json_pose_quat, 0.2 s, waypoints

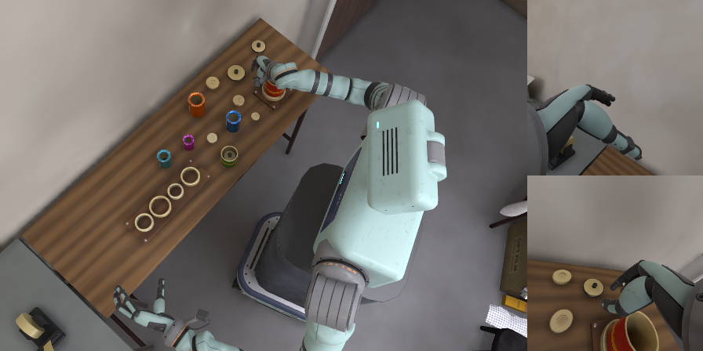R 437 -407 134, 30 10 -95, 56 -82 9, 11, tips 13 23 104, 13 57 105, 6 36 63. L 400 368 381, 67 -68 -28, -73 -57 -37, 81, tips 13 10 103, 18 -89 104, 3 -89 105. Base. Camera 202 380 1448, 4 -33 -94, -91 -40 10
{"right": {"position": [0.437, -0.407, 0.134], "rotation": [0.003, -0.941, -0.297, -0.162], "gripper": 0.011, "thumb": [0.013, 0.023, 0.104], "index": [0.013, 0.057, 0.105], "middle": [0.006, 0.036, 0.063]}, "left": {"position": [0.400, 0.368, 0.381], "rotation": [0.117, 0.662, -0.451, 0.587], "gripper": 0.081, "thumb": [0.013, 0.010, 0.103], "index": [0.018, -0.089, 0.104], "middle": [0.003, -0.089, 0.105]}, "base": [0.000, 0.000, 0.000]}

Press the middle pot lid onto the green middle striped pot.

{"right": {"position": [0.444, -0.462, 0.132], "rotation": [0.000, -0.955, -0.228, -0.189], "index": [0.013, 0.056, 0.105], "middle": [0.005, 0.036, 0.062]}}
